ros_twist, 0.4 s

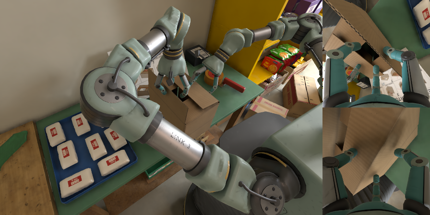R 474 22 182, -2 68 -74, 2 -73 -68, 94, tips 0 -57 146, 47 27 147, -46 27 147. L 441 182 275, 0 0 -100, 10 100 0, 64, tips 0 27 148, 42 -24 147, -39 -22 147. Base. Camera 55 432 733, 55 -30 -78, -49 -87 -2

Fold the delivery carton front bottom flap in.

right_twist: {linear: {x: 0.000, y: 0.000, z: 0.000}, angular: {x: 0.00, y: 0.00, z: 0.00}}
right_gripper: {position: 0.091}
right_thumb: {thumb_x: 0.000, thumb_y: 0.005, thumb_z: 0.002}
right_index: {index_x: 0.000, index_y: 0.000, index_z: 0.000}
right_middle: {middle_x: 0.000, middle_y: 0.000, middle_z: 0.000}
left_twist: {linear: {x: -0.064, y: -0.005, z: 0.017}, angular: {x: 0.00, y: -0.01, z: 0.20}}
left_gripper: {position: 0.047}
left_thumb: {thumb_x: 0.000, thumb_y: 0.000, thumb_z: 0.000}
left_index: {index_x: -0.019, index_y: 0.008, index_z: 0.000}
left_middle: {middle_x: 0.015, middle_y: 0.008, middle_z: 0.000}
cmd_vel: {linear: {x: 0.000, y: 0.000}, angular: {z: 0.000}}
